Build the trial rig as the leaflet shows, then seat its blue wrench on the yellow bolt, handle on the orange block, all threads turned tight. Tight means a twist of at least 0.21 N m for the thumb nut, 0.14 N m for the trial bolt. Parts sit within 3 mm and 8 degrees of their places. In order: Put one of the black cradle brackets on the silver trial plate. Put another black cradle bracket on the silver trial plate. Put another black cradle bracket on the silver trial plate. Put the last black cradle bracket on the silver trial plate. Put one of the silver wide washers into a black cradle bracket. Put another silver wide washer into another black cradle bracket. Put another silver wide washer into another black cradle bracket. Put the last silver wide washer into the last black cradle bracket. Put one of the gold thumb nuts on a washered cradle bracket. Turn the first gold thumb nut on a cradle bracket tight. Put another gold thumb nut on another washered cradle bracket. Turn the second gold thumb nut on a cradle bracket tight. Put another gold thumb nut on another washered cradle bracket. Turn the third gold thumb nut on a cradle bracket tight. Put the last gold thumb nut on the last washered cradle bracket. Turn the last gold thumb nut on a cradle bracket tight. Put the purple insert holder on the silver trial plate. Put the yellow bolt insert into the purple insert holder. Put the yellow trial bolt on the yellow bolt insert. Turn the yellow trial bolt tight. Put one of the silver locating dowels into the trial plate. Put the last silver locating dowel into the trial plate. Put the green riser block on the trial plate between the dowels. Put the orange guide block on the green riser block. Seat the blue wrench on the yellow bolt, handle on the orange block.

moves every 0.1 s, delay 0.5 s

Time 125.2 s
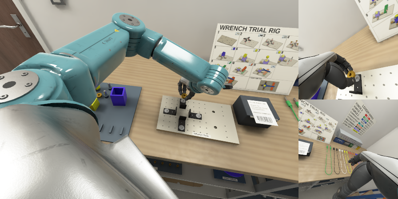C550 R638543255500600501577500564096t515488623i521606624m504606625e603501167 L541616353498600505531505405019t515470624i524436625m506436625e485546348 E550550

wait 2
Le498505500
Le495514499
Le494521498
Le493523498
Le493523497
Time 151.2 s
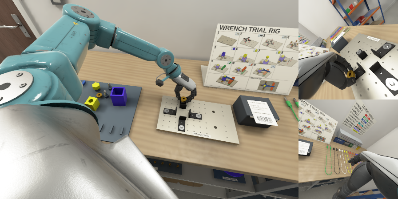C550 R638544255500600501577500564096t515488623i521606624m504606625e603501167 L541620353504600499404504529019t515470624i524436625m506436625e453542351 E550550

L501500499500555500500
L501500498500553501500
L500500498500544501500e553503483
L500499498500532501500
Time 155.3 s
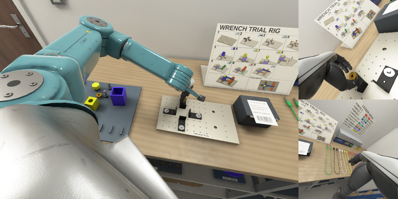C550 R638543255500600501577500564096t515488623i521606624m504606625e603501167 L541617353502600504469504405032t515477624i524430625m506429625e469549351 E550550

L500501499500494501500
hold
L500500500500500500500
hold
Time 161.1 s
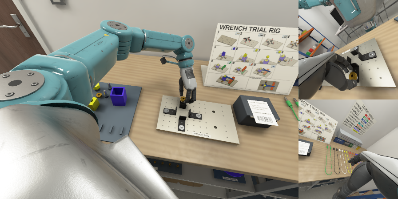C550 R638544255500600501577500564096t515488623i521606624m504606625e603501167 L541617353502600497447504585034t515478624i524429626m506429625e466547351 E550550

L500500499500477499500
L499499500500480500500
L500499500500482500500e497496500
L501500500500482500500
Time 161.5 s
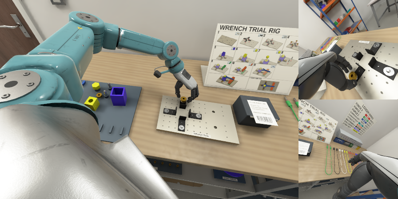C550 R638544255500600501577500564096t515488623i521606624m504606625e603501167 L541617353504600499406504535033t515477624i524429626m506430625e453542351 E550550

L500501500500481500500
L500499500500478500500
L499500500500473500500
L500500501500467500500
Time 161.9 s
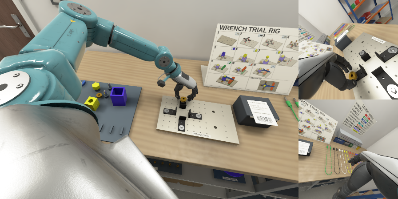C550 R638544255500600501577500564096t515488623i521606624m504606625e603502167 L541617353505600500400505503032t515477625i524430626m506430625e450538351 E550550

L501500501500462499500
L502499500501455499500
L501500499501449500500e539510502
L501500499500446500500
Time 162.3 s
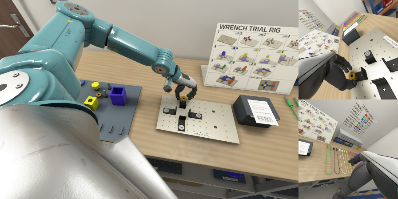C550 R638543255500600501577500564096t515488623i521606624m504606625e603501167 L541616352504600501404504474032t515477625i524430626m506430625e449541351 E550550

L501501500500445500500e553510496
L500504499500445501500e555510492
L501505499500447501500e550512489
L500506499500457501500e539513488
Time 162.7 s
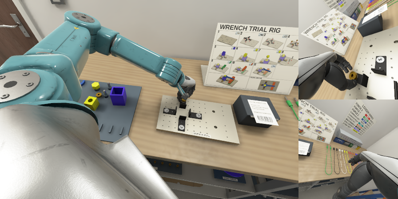C550 R638543255500600501577500564096t515488623i521606624m504606625e603501167 L541616353503600503435505424032t515477625i524430626m506430625e458546352 E550550

L500506499500468502500
L500503499500483501500
hold
L500500500500499500500
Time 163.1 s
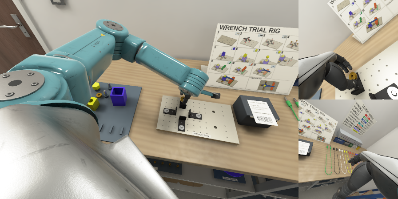C550 R638544255500600501577500564096t515488623i521606624m504606625e603501167 L541618353501600505509505401032t515477625i524430626m506430625e479552349 E550550

hold
hold
L500501500500502500500t500497500i500505500m500502501
L500501500500503500500t500495500i500507500m500504501
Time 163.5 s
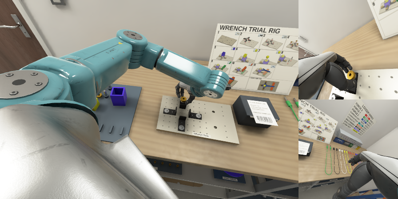C550 R638544255500600501577500564096t515488623i521606624m504606625e603501167 L541619353498600504547505412032t515477625i524430626m506430625e486555346 E550550

L499500500500504500500t500495500i500507500m500505500
L499500500500504500500t500495500i500502500m500506500
L500500500500504500500t500499499i499503499m500501499
L500500500500505500500t501489497i499507498m500504498
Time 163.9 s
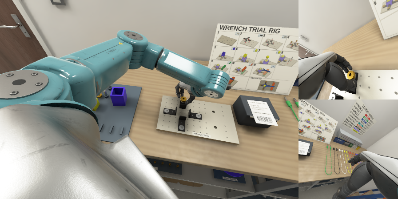C550 R638544255500600501577500564096t515488623i521606624m504606625e603501167 L541620353498600504547505412032t515477625i524430626m506430625e486555346 E550550

L500500500500512500500t501482494i498511496m500507496
L500500500500522500500
L500499501500536500500t501483495i498511497m500507498e471488510
L500499501500548500500
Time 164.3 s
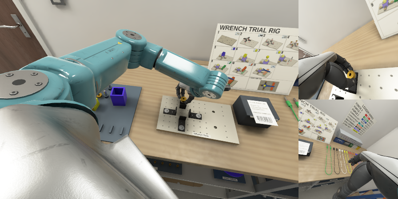C550 R638544255500600501577500564096t515488623i521606624m504606625e603501167 L541620353498600504542505409023t515473625i524435626m506435626e485554347 E550550

L500499501500553500500t501482495m500507498
L500499501500554500500t501479493i498512496m500508497e450484506
L500500501500554500500t502477492i498513495
L500500500499552500500
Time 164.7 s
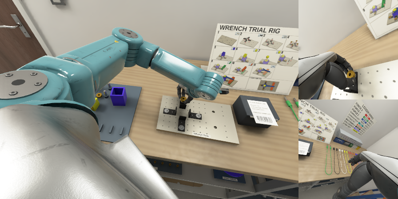C550 R638544255500600501577500564096t515488623i521606624m504606625e603501167 L541620353499600505518505402020t516471624i524436625m506436624e478552349 E550550

L499500500499547499500i498512496
L500500500499541499500t501478493e484485499
L500500500499534500500
L500500500500528500500
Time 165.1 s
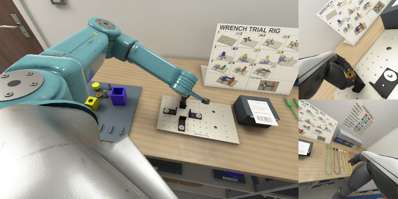C550 R638543255500600501577500564096t515488623i521606624m504606625e603501167 L541620353502600504445505417019t516472624i524437626m506437625e459546352 E550550

L500500500500523499500t501480493e502493500
L500500500500519500500t501481494i499512496e501499500
L500500500500516500500t501487496i499508497m500504498
L500500500500515500500i499508498
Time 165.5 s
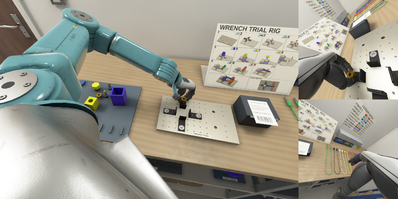C550 R638543255500600501577500564096t515488623i521606624m504606625e603501167 L541620353504600502405504468019t516471624i524437626m506437625e451540351 E550550

L500500500500516500500
L500500500500518500500t501485496i498509497m500505498
L500500500500523500500t500484496i498510497m500506498
L500500500500529500500
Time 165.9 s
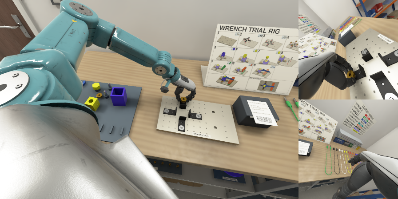C550 R638544255500600501577500564096t515488623i521606624m504606625e603501167 L541620353505600500400505499019t515471624i524437625m506436625e452539351 E550550

L501500500500536500500t501482495i498511497m500507498
L501500500500543500500t501480493i498512496m500508497
L501500500500549500500t501478493i498513496m500509497e544511498
L501500499500553500500
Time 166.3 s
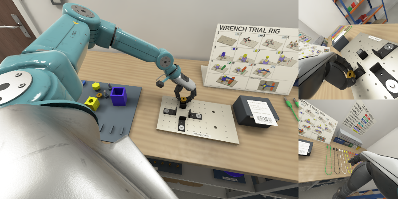C550 R638544255500600501577500564096t515488623i521606624m504606625e603501167 L541620353504600499403505523020t516471624i524437626m506436625e453543351 E550550

L501500499500555500500t501479493
L501500499500553500500t501480493i498511496m499507497e563505484
L500500499500543500500t501481494
L500499499501532501500t501482494i498510497m500506497
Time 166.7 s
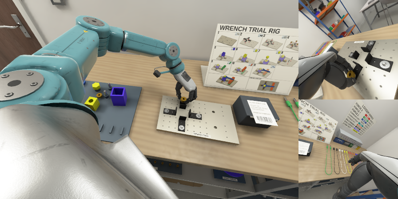C550 R638544255500600501577500564096t515488623i521606624m504606625e603501167 L541620353503600497430505571019t515471624i524437626m506436625e466549351 E550550

L500499499501518501500i498509497m500505498
hold
Lt501480494i499510497
hold
